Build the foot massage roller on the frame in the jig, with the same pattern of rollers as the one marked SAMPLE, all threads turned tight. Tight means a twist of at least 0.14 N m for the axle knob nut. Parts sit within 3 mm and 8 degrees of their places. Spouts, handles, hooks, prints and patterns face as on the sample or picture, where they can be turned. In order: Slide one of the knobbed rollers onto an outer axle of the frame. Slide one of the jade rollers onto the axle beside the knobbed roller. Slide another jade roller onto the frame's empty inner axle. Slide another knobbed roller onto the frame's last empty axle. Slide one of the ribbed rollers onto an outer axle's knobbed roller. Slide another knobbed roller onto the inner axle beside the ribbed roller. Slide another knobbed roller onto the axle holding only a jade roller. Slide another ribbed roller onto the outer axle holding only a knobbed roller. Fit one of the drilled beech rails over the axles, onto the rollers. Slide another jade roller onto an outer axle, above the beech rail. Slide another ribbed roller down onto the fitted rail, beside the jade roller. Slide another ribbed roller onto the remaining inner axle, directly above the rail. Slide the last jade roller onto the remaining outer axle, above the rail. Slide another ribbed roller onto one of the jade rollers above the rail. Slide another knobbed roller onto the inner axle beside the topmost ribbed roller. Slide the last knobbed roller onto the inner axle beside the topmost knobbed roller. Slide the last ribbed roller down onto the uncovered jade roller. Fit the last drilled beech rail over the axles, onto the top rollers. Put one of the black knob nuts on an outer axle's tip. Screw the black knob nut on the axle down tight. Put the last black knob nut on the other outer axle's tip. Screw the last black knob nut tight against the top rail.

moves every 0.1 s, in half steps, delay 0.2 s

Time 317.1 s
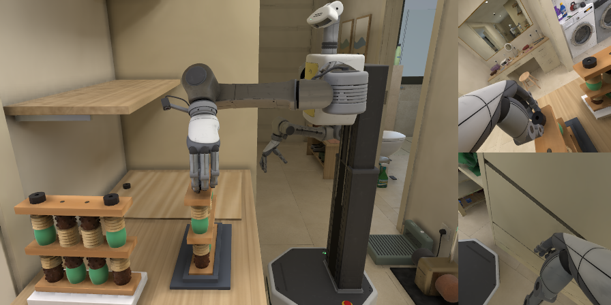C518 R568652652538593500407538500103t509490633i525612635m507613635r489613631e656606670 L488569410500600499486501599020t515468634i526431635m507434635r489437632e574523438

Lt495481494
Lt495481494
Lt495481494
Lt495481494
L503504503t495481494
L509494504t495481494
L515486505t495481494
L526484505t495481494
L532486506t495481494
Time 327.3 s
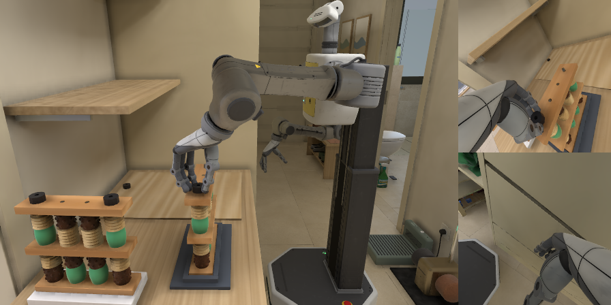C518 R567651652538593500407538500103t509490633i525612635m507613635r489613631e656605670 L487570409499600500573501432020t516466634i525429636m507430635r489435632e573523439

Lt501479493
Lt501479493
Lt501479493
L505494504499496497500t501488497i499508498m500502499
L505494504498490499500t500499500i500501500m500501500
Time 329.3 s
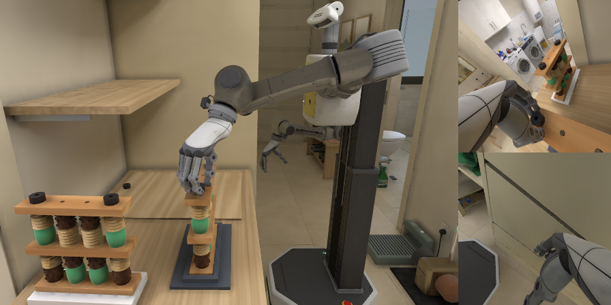C518 R568651652538593500407538500103t509490633i525612635m507613635r489613631e656606670 L487570410500600501546500589032t515474634i525425636m507425635r488425632e587512437

L500498504498434499500e432550513
L504496506499462497500
L505494504499484497500
hold
L502498501498500499500
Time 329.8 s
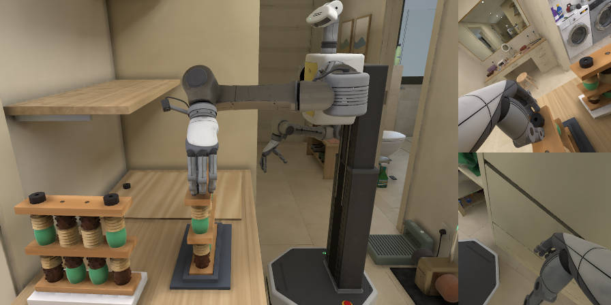C518 R567652652538593500407538500103t509490633i525612635m507613635r489613631e656605670 L487570410500600501486499599032t515474634i525425636m507425635r488425632e573525439

hold
Li500502500r500501500
L503496503500506500500t501496500i500505500m500503500r500505500
L503496503500512500500t501493500i500508499m500507500r500508500
L504496502500542500500t502490500i500510499m500510500r500510500
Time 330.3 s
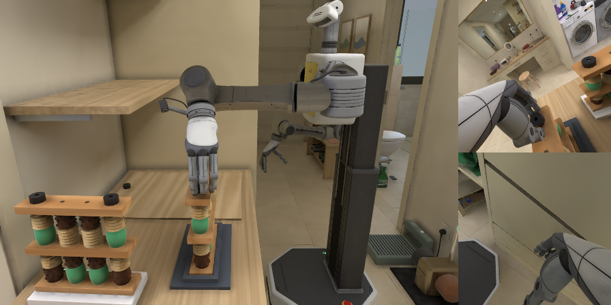C518 R568652652538593500407538500103t509490633i525612635m507613635r489613631e656605670 L487570410500600500486500599031t515473634i525426636m507425635r488425632e573525439

L504498500499580502500t500498500i499501500m500511500r500506500
L505498503499606502500t500494498i499503499m500499499r500502500
L505498504502614501500t501484495i499507498m500498499
L502496505502612501500t502478493i498513496m500499498
L502496505502606501500t502481493m500504498
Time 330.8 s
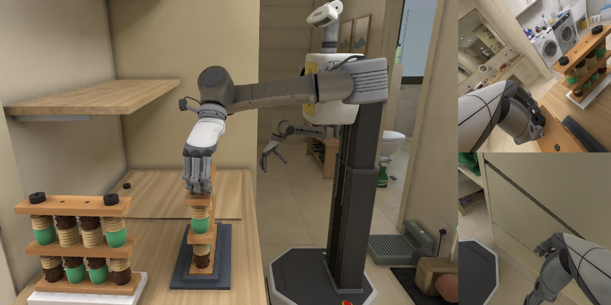C518 R568651652538593500407538500103t509490633i525612635m507613635r489613631e656605670 L487570409501600499543500590022t515469634i525430636m507432635r489435632e590509436

L500496504502598501500t501481494i498516495m500506498r500501500
L501494503501588503500t501482495
L501494503501582503500t501482495
L503494503502580501500t501481494
L503496503502586501500t501481493e471568487
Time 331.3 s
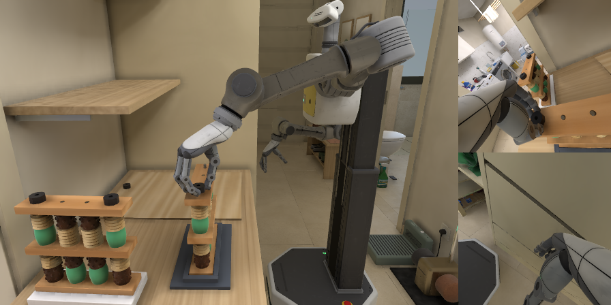C518 R567651652538593500407538500103t509490633i525612635m507613635r489613631e656605670 L487570409501600499597500525020t516467634i525429636m507432634r489436632e594498439

L503494503500592500500t501480493
L503494503500602500500t501481494
L503496503500602500500t501480494
L502496505500584500500t501481494m500504499
L504496506499556497500t501481494
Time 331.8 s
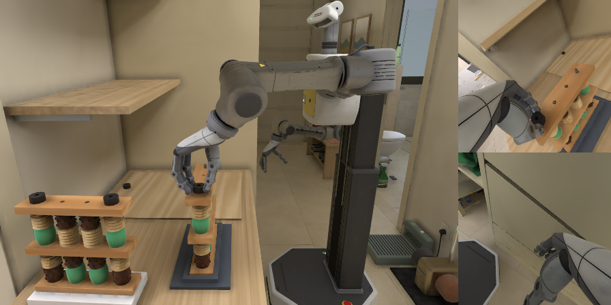C518 R568651652538593500407538500103t509490633i525612635m507613635r489613631e656606670 L487570409499600500585501448020t516467634i525430636m507432634r489436632e579520437

L506494505497528497500t501480493
Lt501480493
Lt501480493
Lt501479493
Lt501479493
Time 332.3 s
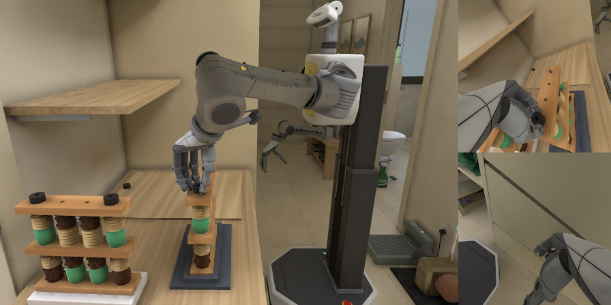C518 R567651652538593500407538500103t509490633i525612635m507613635r489613631e657605670 L487570409499600500562501421020t516468634i525431636m507433635r489436632e568524440

L502496505500500500500t501479493
Lt501479494
L505496504t501479494
Lt501479493
L505496503498498499500t501482495i499511497m500502499
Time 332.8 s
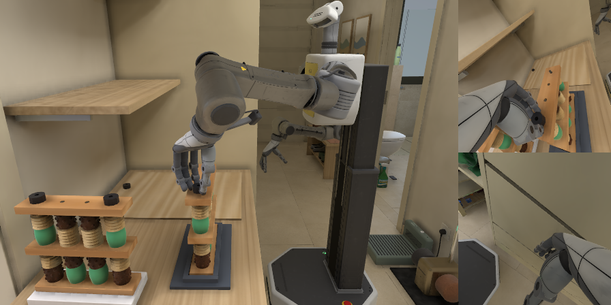C518 R567651652538593500407538500103t509490633i525612635m507613635r489613631e656606670 L487570409499600501562501421020t515469634i525431636m507433635r489436632e568524440

L505496503498492499500t500493499i499504499m500501500
L505496503499482497500t500501500i499500500m500499500
L506496501499448497500i500499500r500499500
L506496501498412499500m500499500r500498500
L508494502497394501500t500500499i500499500m500499500r500498500e615398485
L506496505499394502500t500502500i500498500m500498500r500497500e584384504
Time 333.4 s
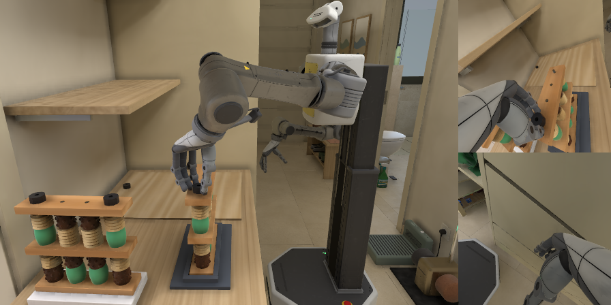C518 R567652652538593500407538500103t509490633i525612635m507613635r489613631e656606670 L487570409501600500579500438024t515471635i525430636m507432635r488435632e581519437

L503498503499400502500t499504500i500495499m500496499r500494500
L500500504499410502500i499496499m500496499r500491500
L500500504499416502500t500501500
L502500505499418502500i499500500m500499501
L502498505498416504500i500501500
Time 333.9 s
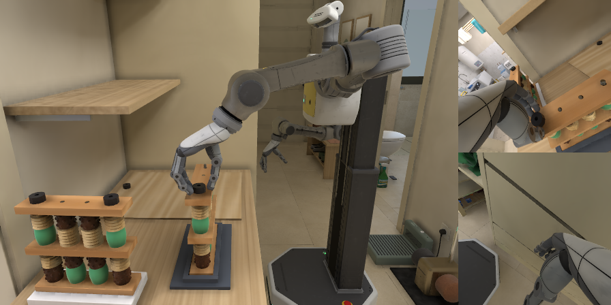C518 R568652652538593500407538500103t509490633i525612635m507613635r489613631e656606670 L487570409502600500598498520033t515474634i525424635m507425635r488427632e594498439

L500496504497410503500
L498496504497400503500
L499498502497392501500
L499498502499388502500
L498498504498398499500
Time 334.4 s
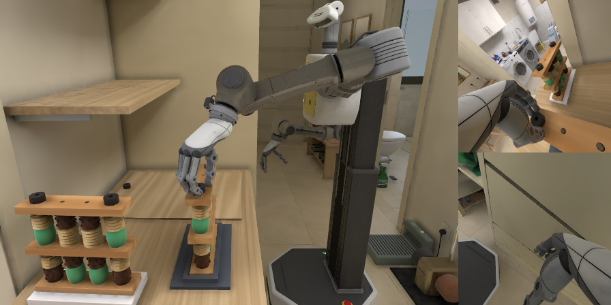C518 R568651652538593500407538500103t509490633i525612635m507613635r489613631e656606670 L487570409500600501552500585033t515474634i525425635m507425636r488425632e589511436

L499498506499422497500e419560513
L501498507499450497500
hold
L505496503498494499500
hold
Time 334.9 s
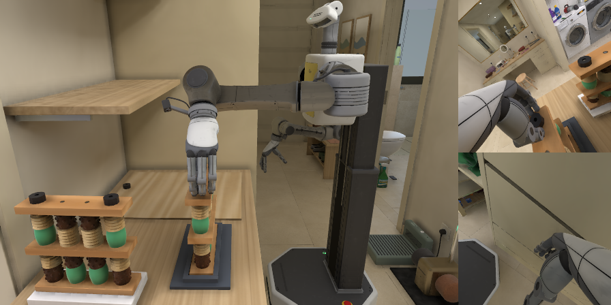C518 R567652652538593500407538500103t509490633i525612635m507613635r489613631e656606670 L487570410500600501486499599032t515474634i525425635m507425636r488425632e573525439

hold
hold
hold
L502498501
hold
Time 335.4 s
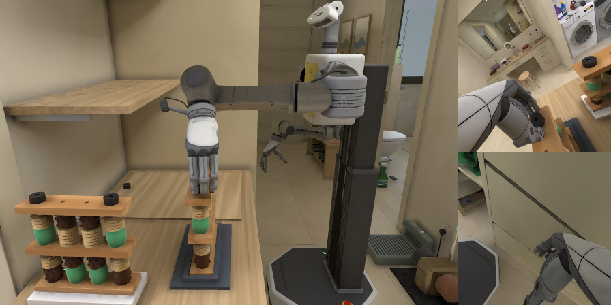C518 R568652652538593500407538500103t509490633i525612635m507613635r489613631e656606670 L487570410500600500485500599032t515474634i525425635m507425636r488425632e573525439

hold
hold
L503498503500506500500t500497500i500502500m500503500r500504500
L503496503500520500500t501494500i500505500m500507500r500507500
L504496502500554500500t501491500i500508500m500510500r500510500
L504496502500590500500t500501500i500510500r500506499
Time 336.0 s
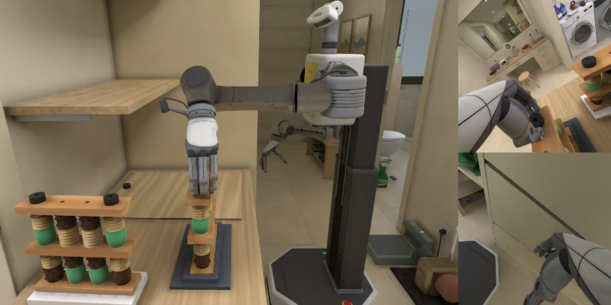C518 R567652652538593500407538500103t509490633i525612635m507613635r489613631e656606670 L487570409500600500488500599029t515472634i525426635m507427636r488427632e575524438

L505496503499610502500t500496499i500501500m500501499r500503499
L505496503501612503500t501486496i499502498m500502498
L504496506502610501500t502478494i499507497m500503498
L502496505502606501500t502478493i499511496m499505498
L501494503501596503500t502480494i498514496m499507498r500501500
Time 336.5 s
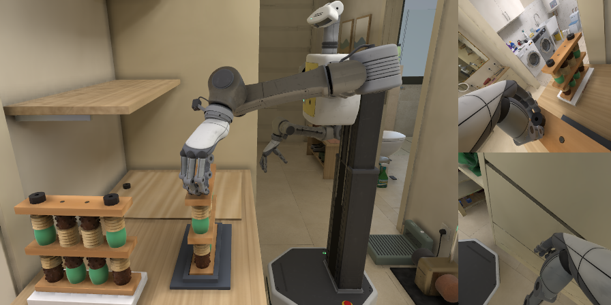C518 R568651652538593500407538500103t509490633i525612635m507613635r489613631e656606670 L488570409501600500564500576022t515469634i525429635m507432635r488435631e593503438

L502494501501584503500t501481494m500508497
L502494501501578503500t501481494
L502494501500582500500t501481494
L502494501500588500500t501480494
L502494501500594500500t501480494e446604488
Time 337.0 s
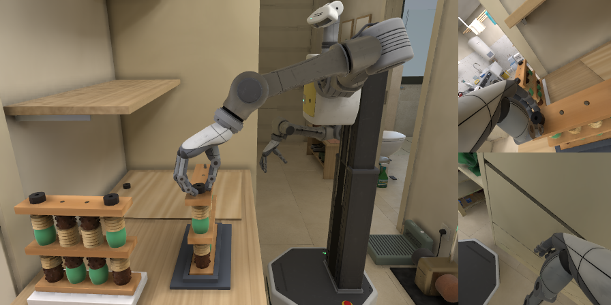C518 R567652652538593500407538500103t509490633i525612635m507613635r489613631e656606670 L487570409500600500600500508021t516467634i524429635m506432635r489436631e593502438

L502494501500604500500t501480494
L503496503501598498500t501481494
L503496503501576498500t501481494
L505496504499548497500t501481494
L505494504499522497500t501481494m500506498
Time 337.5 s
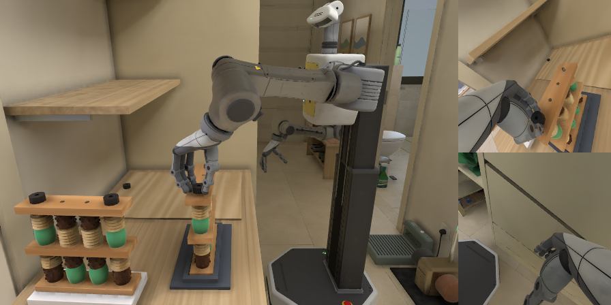C518 R567651652538593500407538500103t509490633i525612635m507613635r489613631e656605670 L487570409499600500573501432020t516467634i525428636m506432635r489436631e572524439

Lt501481494
Lt500483494i499513496
Lt500487496i499511497m500504499
Lt500487496
Lt500487496
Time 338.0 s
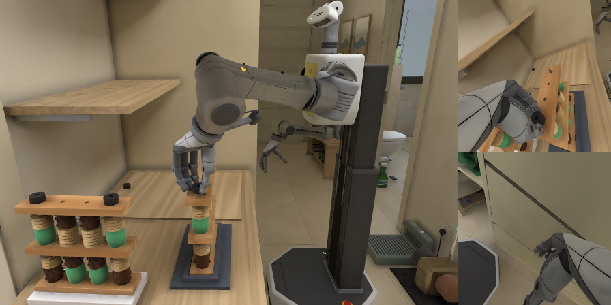C518 R568651652538593500407538500103t509490633i525612635m507613635r489613631e656605670 L487570409500600500562500422021t516468634i525429636m506432636r489436631e567525441

L506494505t500487496
L508492506t500486496
Lt500485496
Lt500483495i499511497
Lt500481494i498513496m500505498
Lt500481494i498512496
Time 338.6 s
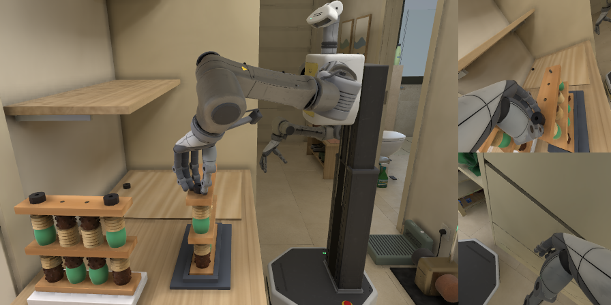C518 R567651652538593500407538500103t509490633i525612635m507613635r489613631e656605670 L488570409500600500562500422021t515468634i525429635m506432635r489436631e568525440

L505494504500496500500t500492498i499505499m500502499
L505492504500488500500t500501500i501500500m500499500
L505492503498456499500i500499500r500499500e562476480
Re498502499 L504494502497418501500i500499500m500499500e608442475
L507494503499398502500t500501500i500499500r500498500
L506498505501396503500t500502500i500498500m500499500r500497500
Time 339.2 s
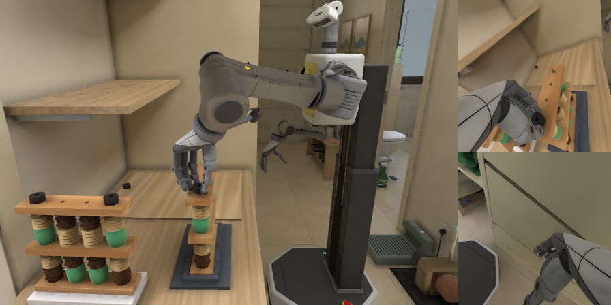C518 R567651652538593500407538500103t509490633i525612635m507613635r489613631e657605670 L487570409501600500577499437024t515469634i525428636m506430636r488435631e581519437

L502498505501400503500t499505500i500496500m500496499r500494500
L500502504499410502500t499504500i499496500m500496499r500491500
L500500504499418502500i499498499m500497499
L502500505499418502500i500501500m500499500
L502500505499416502500i500502500m500501500
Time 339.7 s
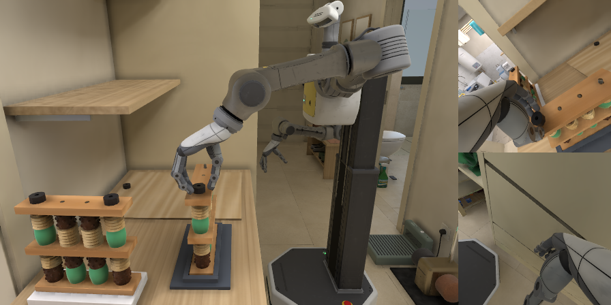C518 R568652652538593500407538500103t509490633i525612635m507613635r489613631e656606670 L488570409502600500598498517034t515474634i525423636m506425635r488427631e594498439

L501498503498412504500
L499496502498402504500
L499498502499392502500
L499498502498388499500
L500500504498394499500e406600507
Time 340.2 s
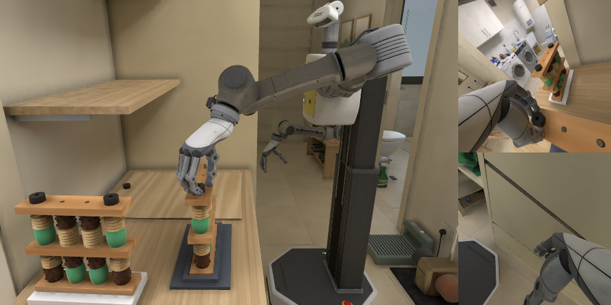C518 R568651652538593500407538500103t509490633i525612635m507613635r489613631e656606670 L488570409500600501556500583033t514474634i525425636m506425635r488424631e590510436

L499498506499418497500
L501496507499446497500
L505498504499472497500
hold
hold
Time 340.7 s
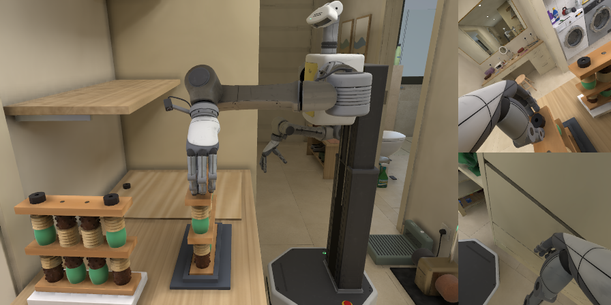C518 R567652652538593500407538500103t509490633i525612635m507613635r489613631e656605670 L487569409499600500487500599033t514474634i525425636m506425635r488424631e574525438

hold
hold
hold
L501498503
L499500502
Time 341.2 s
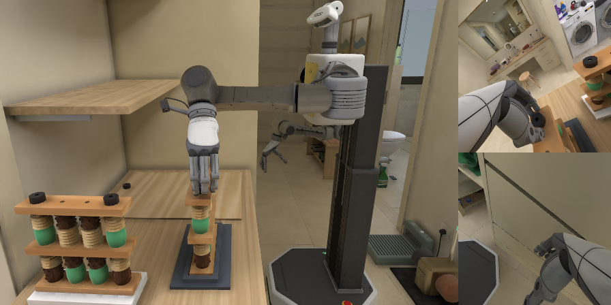C518 R568651652538593500407538500103t509490633i525612635m507613635r489613631e656606670 L487570409500600500485500599033t514474634i525425636m506425635r488424631e573526439

hold
hold
hold
L503496503500506500500t500498500i500502500m500501500r500501500
L500496504500520500500t501494500i500506500m500505500r500504500
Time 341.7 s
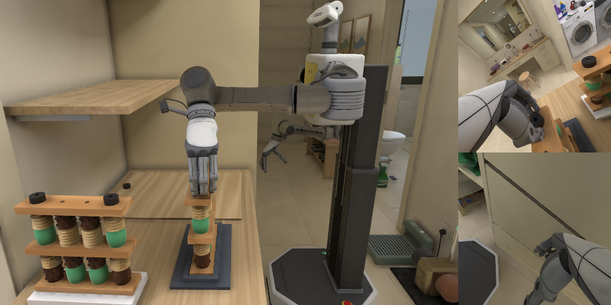C518 R568651652538593500407538500103t509490633i525612635m507613635r489613631e656606670 L487570409500600500485500599033t514474634i525425636m506425635r488424631e573526439

L501496503500554500500t501491500i500509500m500508500r500508500
L504498502500590500500t502490500i500510500m500510500r500510500
L507496503502608501500t500501500i500506500m500499500r500509500
L507496503502612501500t501493498i500502499m500501499r500504500
L505498504501610503500t502484495i499506497m500504497
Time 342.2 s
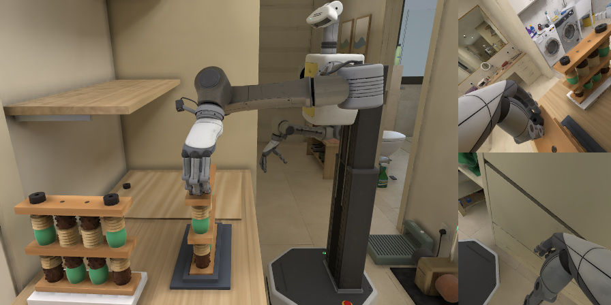C518 R568651652538593500407538500103t509490633i525612635m507613635r489613631e656605670 L487570409501600500540500592022t515470635i525433636m506430636r488435631e587515436

L503496503501606503500t502477493i498511496m500507498
L502494501501596503500t502478493i498513495m500507497
L501494498501588503500t502480493m500508497
L502494496499582502500t502480493
L501494498500586500500t502479493e479556488
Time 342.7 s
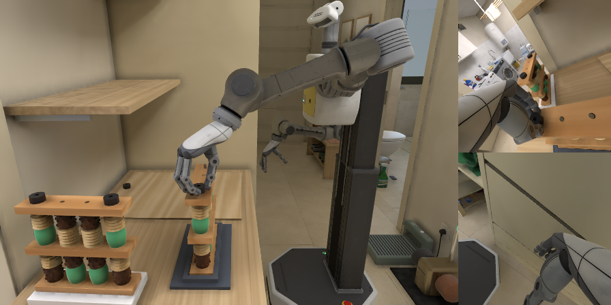C518 R568652652538593500407538500103t509490633i525612635m507613635r489613631e656606670 L487571410501600500596499527020t516468634i525432635m507430635r488436631e594499439

L501494498500590500500t502479493
L499492497502600501500t502479494
L502494496502606501500t502479494
L502494501502596501500t502480494
L500494504500572500500t502481493
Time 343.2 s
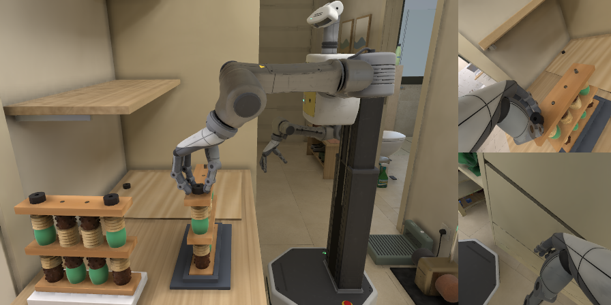C518 R568651652538593500407538500103t509490633i525612635m507613635r489613631e656606670 L487571409500600499585500448020t516467634i526431635m507429636r488436631e582520437

L502494505501542498500t502481494i498514496
L504494506501518498500t502481494
L505494504t502481494
Lt502480493
Lt501486496i498510497m500506498
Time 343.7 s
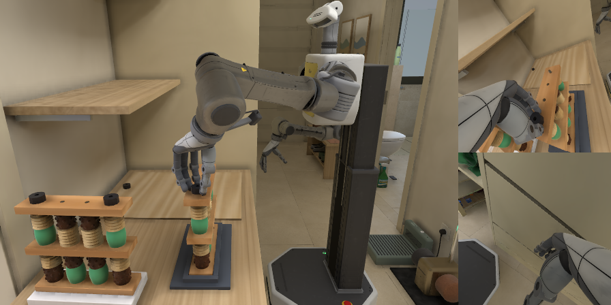C518 R568651652538593500407538500103t509490633i525612635m507613635r489613631e656605670 L487571409500600500562500422020t516467634i526432636m507429636r488436631e568525440

Lt501487496i498509497
L502494505498496499500t500493498i499504498m500503499
L503494503498488499500t500499500i501500500m500499500
L504494502500460500500t500499500i500499500r500499500
L504494502499422502500t500499500i500499500m500499500
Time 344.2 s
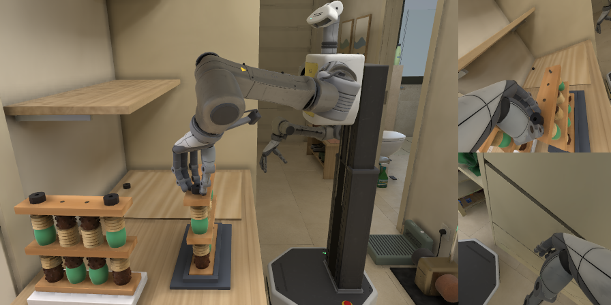C518 R567651652538593500407538500103t509490633i525612635m507613635r489613631e656605670 L487570409500600499565499424023t515469634i526432635m507429636r488436631e569525440

L505494503499398502500t500499500i500499500m500499500r500498500e620418478
L504496506499392502500t500500499i500499500m500498500r500498500
L501498507501398503500t499504499i500495500m500495500r500494500
L499500506500408504500t499505499i499495499m500497499r500491500
L500500504500418504500t499503500i499497500m500499500r500492500
